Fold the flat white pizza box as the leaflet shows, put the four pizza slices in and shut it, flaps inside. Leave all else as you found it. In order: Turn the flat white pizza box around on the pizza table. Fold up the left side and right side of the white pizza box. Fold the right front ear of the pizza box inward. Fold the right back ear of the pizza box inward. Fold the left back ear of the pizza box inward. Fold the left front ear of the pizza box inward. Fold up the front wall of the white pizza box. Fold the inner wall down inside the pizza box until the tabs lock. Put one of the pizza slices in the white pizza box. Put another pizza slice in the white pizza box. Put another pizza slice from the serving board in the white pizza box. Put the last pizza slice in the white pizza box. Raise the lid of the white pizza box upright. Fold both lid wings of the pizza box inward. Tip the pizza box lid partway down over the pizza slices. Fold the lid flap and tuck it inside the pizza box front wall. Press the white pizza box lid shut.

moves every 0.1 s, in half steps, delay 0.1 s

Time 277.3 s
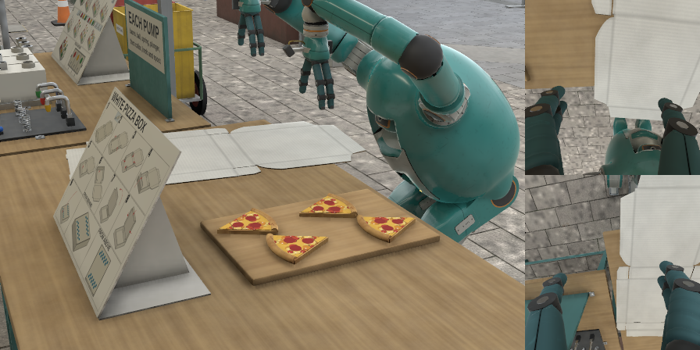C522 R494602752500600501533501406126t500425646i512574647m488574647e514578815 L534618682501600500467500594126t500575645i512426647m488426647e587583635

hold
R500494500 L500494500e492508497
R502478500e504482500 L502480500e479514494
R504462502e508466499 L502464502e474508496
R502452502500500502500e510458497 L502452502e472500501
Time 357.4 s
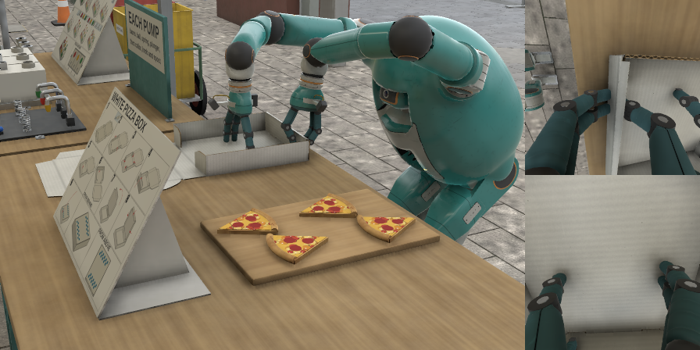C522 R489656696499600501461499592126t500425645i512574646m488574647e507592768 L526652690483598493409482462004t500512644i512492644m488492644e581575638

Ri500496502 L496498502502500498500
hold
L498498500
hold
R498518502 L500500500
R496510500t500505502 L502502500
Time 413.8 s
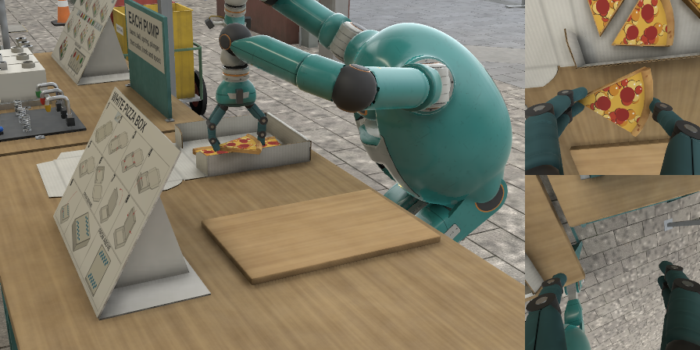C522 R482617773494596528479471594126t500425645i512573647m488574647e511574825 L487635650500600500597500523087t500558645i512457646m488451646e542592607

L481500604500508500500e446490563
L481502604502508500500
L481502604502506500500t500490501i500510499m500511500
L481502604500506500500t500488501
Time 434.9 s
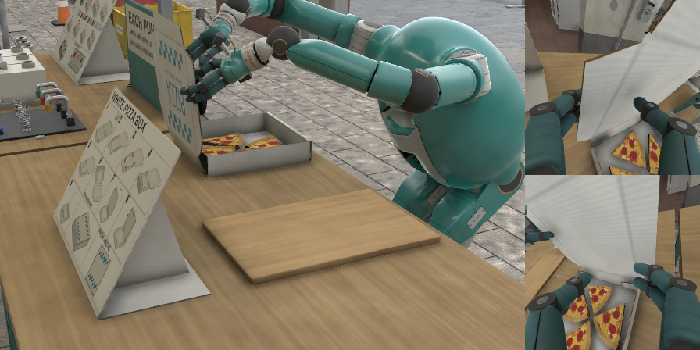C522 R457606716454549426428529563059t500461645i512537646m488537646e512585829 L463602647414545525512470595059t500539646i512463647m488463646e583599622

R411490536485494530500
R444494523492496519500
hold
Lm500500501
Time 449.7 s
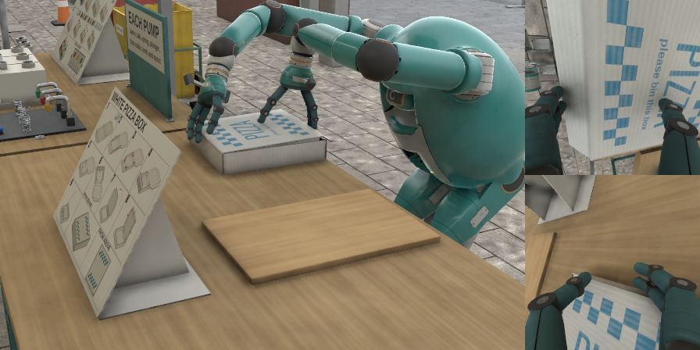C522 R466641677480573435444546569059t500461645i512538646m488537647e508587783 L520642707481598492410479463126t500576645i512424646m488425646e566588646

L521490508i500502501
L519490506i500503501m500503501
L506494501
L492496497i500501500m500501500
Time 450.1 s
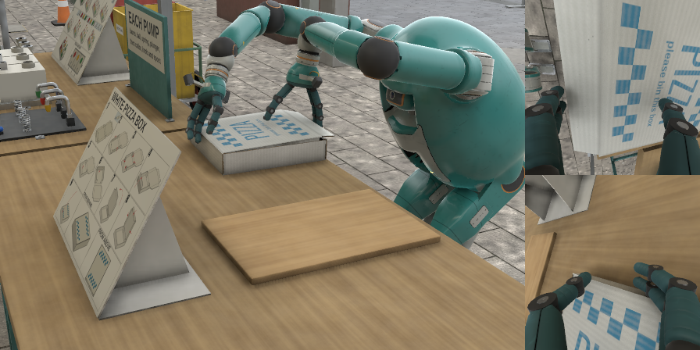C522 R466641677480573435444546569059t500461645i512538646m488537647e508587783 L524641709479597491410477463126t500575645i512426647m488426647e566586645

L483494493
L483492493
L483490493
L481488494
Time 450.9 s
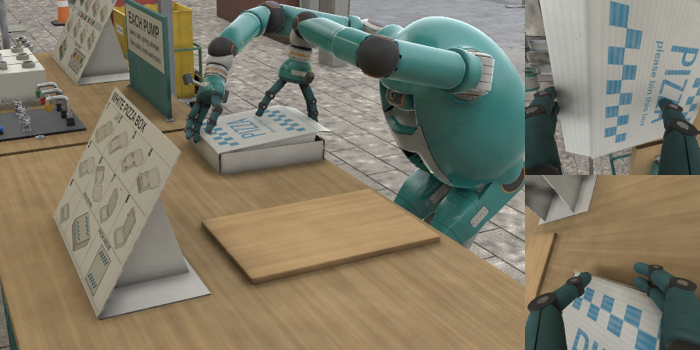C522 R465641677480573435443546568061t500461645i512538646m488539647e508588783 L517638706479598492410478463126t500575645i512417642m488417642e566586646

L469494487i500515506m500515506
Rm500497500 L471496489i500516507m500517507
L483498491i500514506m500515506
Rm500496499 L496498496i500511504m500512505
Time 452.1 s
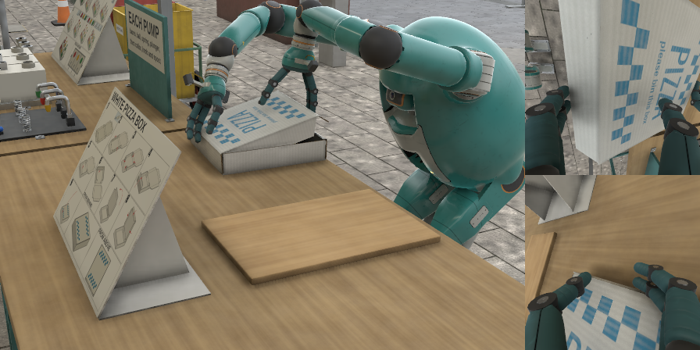C522 R466641677480573435443546569059t500461645i512538646m488537646e508587783 L520630708478597491410476463126t500575645i512432649m488432649e567580647

L490482497i500496498m500495498
Li500497499
L500500500
Rm500499500
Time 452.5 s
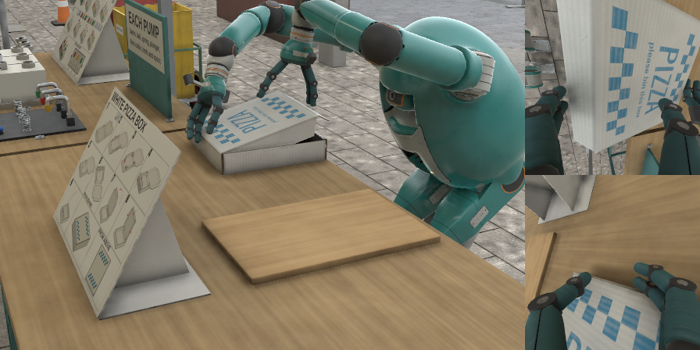C522 R466641677480574435443546569059t500461645i512538646m488537647e508587783 L519626707478597491410477463126t500575645i512426646m488426647e568579647

Rm500500499 L498500498
Rm500500499 L487496493
L477494486500502500500
Rm500500501 L468506485
L465520485
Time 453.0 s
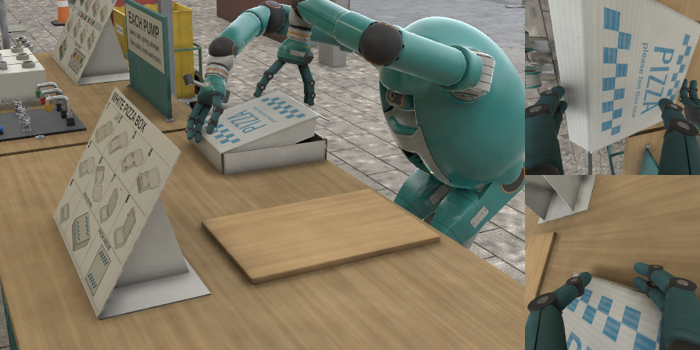C522 R466641677480574435443546569059t500461645i512538646m488537646e508587783 L515625705478597491410477464126t500575645i512426646m488426647e567580647

Rm500500501 L467526487
L469526487
L477520490i500506502m500506502
L488514495i500508504m500508504
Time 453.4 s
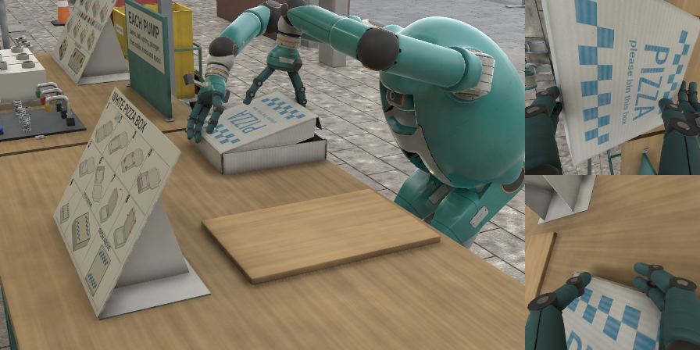C522 R466641677480573435443546569060t500461645i512538646m488538647e508587783 L510630703479597492409478464126t500575645i512420644m488420644e566583648

Rm500499499 L496516498i500510504m500510504
L500524498i500512505m500512505
L500528498i500513505m500513505
L498528500i500513505m500513505
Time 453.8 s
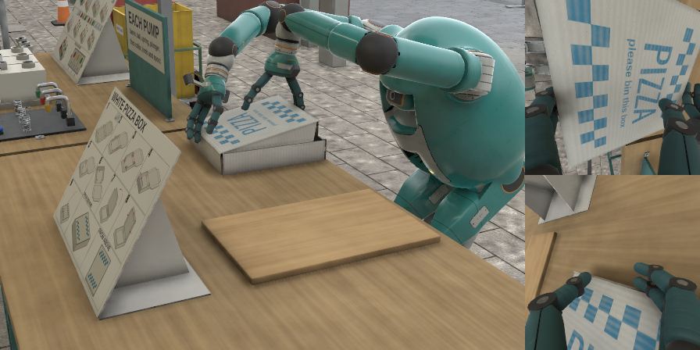C522 R466641677480573435443546568060t500461645i512538646m488538646e508588783 L510634703480598492409478464126t500576645i512421644m488421644e565585647

L498518498i500513505m500513505
L498506498i500513505m500513505
L512496505i500513505m500513505
L527488510i500513505m500513505
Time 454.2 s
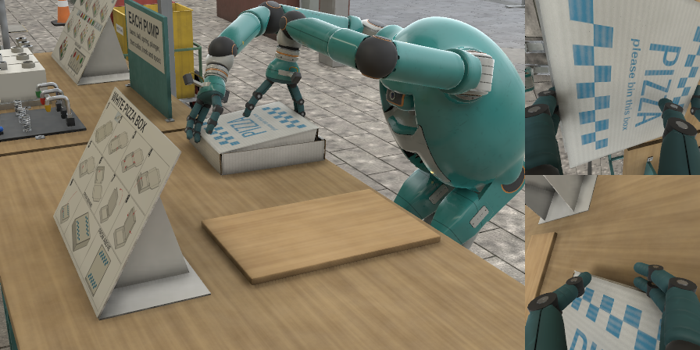C522 R466641677480573435443546568060t500461645i512538646m488538646e508588783 L511637703479598492409478464126t500575645i512425646m488425646e565586647

Rm500499500 L525466510
L517448509m500505502
L502448502i500494498m500495498
L488458495i500491497m500491497
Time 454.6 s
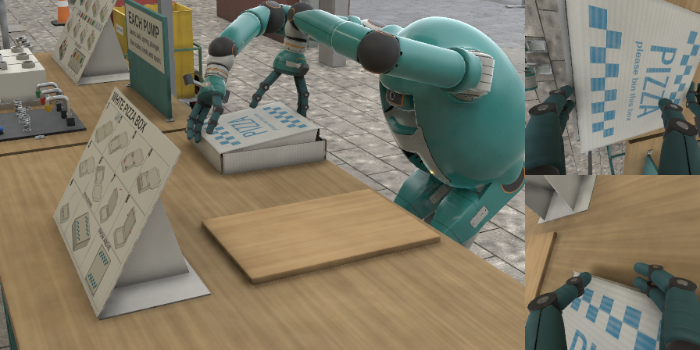C522 R466641677481574435443546569060t500461645i512538646m488538646e508587783 L515630705478597491410477464123t500575645i512436650m488436650e567583647

L469478487
L456498482i500495498m500495498
L465526487e492512505
Rm500500501 L481544494e496518496
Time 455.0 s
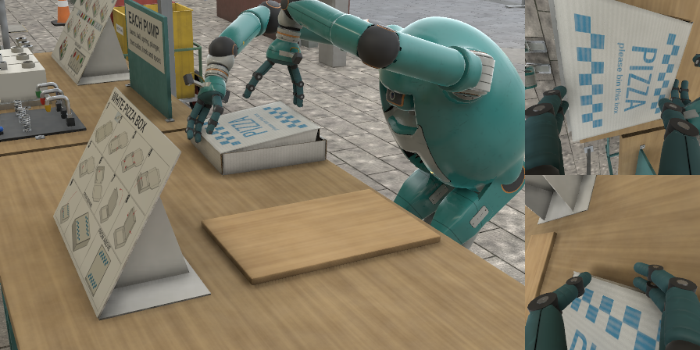C522 R466641677480574435443546569059t500461645i512538646m488537646e508587783 L508626702479597492410477464126t500575645i512427647m488427647e566582649

L494546497e495522494
L500542500e497518494
L500534500
L500526500i500502500
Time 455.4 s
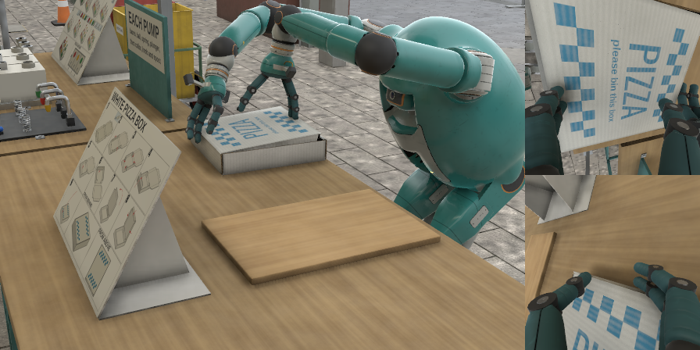C522 R466641677480574435443546569060t500461645i512538646m488538647e508587783 L507634701479597491410477464126t500575645i512425646m488426646e565585648

hold
hold
Rm500499499 Li500502501
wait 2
R496480496t500492500i500508500m500509500 L502476498
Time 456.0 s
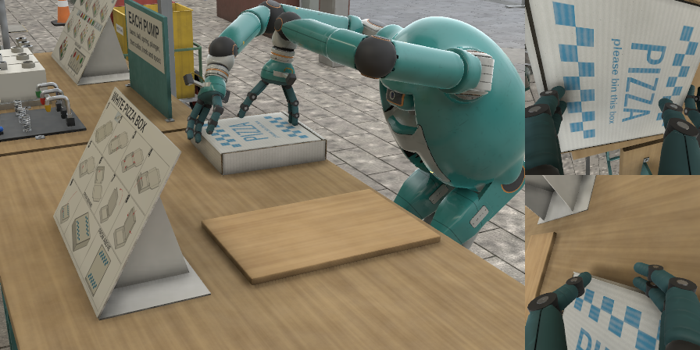C522 R466641677480574435444546569059t500461645i512538646m488537646e508587783 L507637701479597492410477464126t500575645i512426646m488426646e565586648

R492460499t500483500i500517500m500521500 L506450495498502502500
R496452524502502498500t500476500i500523500m500526500 L516442482498514502500i500499500
R505458556508502497500t500474500i500521501m500526500 L527452467498524502500
R513462579510504495500t500482500i500517500m500519499 L532462457496530502500
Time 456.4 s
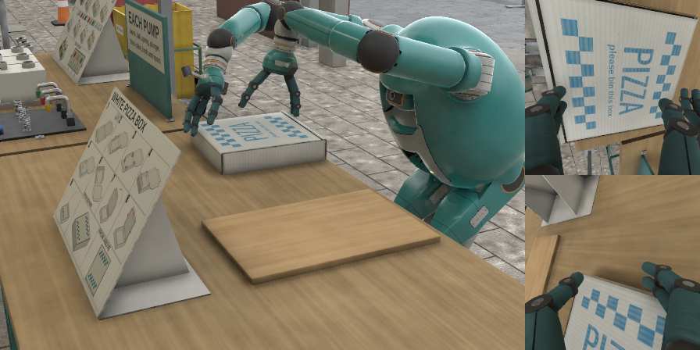C522 R465633681481575436445545570100t500441646i512557647m488559647e508583788 L509628699477597492408476470126t500575645i512426647m488426646e569582644

R517466595512504495500t500491500i500514499 L536470453494534501500
R517468601512504495500t500495499i500508499m500504500 L536476453494534501500
R519470599511504493500 L536476453496534500500
R519470599511502493500e521472574 L536474453496534500500
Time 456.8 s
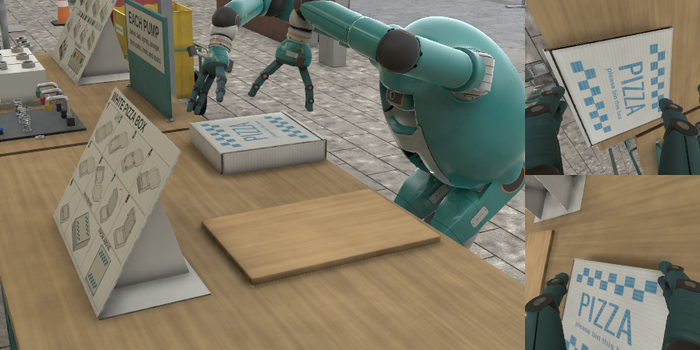C522 R469626702481580443449541575126t500427646i512574646m488575646e511576806 L517621688474596495404474495126t500576645i512426647m488426646e579581633

R519470599513502493500t500499500 L536474451494534501500
R519468601513504493500 L536474451494534501500
R519470599511504493500 L536476453496534500500
R517470597511504493500 L536476453496534500500
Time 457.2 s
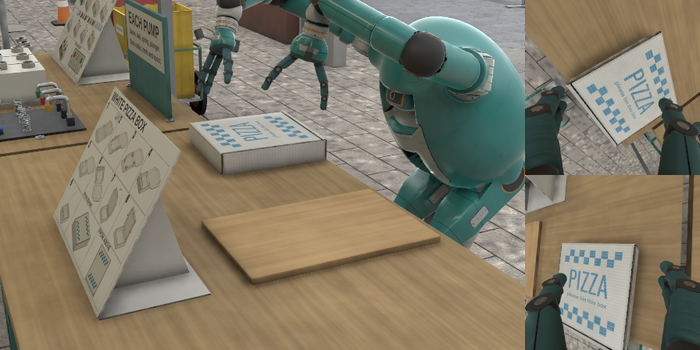C522 R473620721483585450452537580126t500425645i512574646m488574647e515572818 L524616679472596498405473518126t500576645i512426647m488426646e588581626

R516472591512504495500 L534476455496532502500e556496471
R511482555508502497500 L520486472496520500500
R504494520504500498500
hold
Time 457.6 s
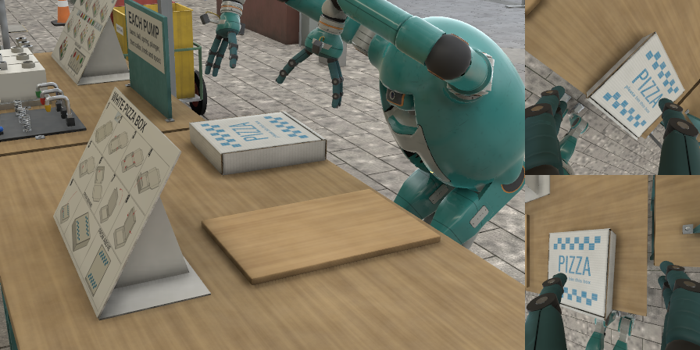C522 R476614740485589457455533583126t500425645i512574646m488574647e520571830 L531611670472596502412473540126t500576645i512426647m488426646e598580621

hold
hold
hold
L500500500
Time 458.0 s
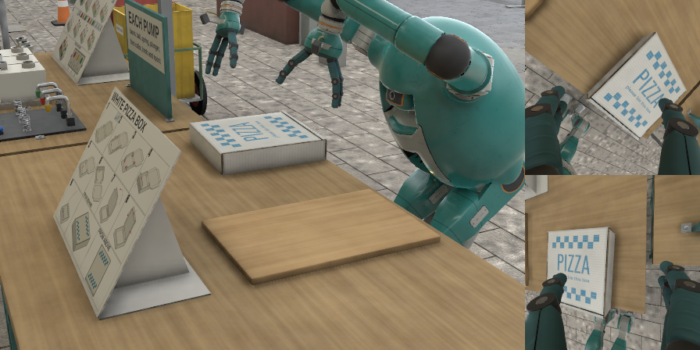C522 R476614740486589457455533583126t500425645i512574646m488574647e520571830 L530611670472596502412474540126t500576645i512426647m488426646e598580621

hold
hold
hold
hold
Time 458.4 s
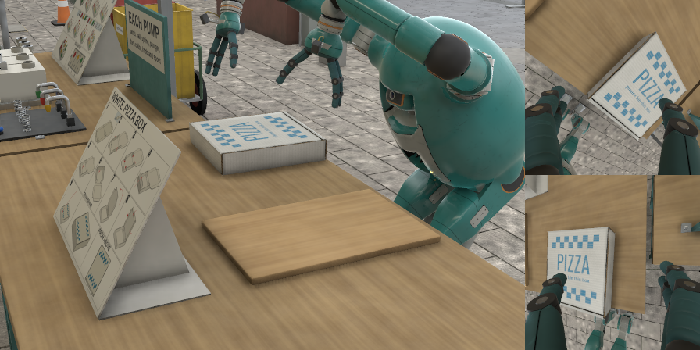C522 R476614740486589457455533583126t500425645i512574646m488574647e520571830 L530611670472596502412474539126t500576645i512426647m488426646e598580621

hold
hold
hold
hold
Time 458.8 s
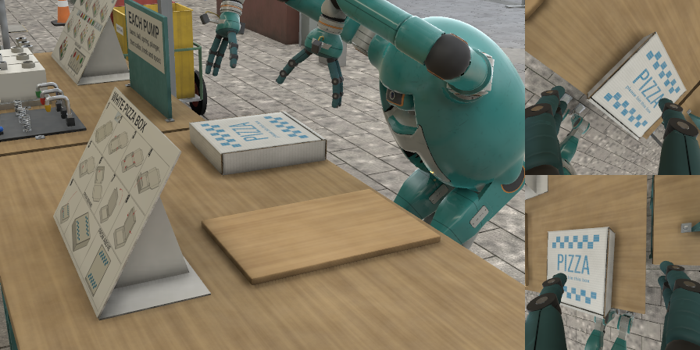C522 R476614740486589457455533583126t500425645i512574646m488574647e520571830 L530611670472596502412474539126t500576645i512426647m488426646e598580621

done
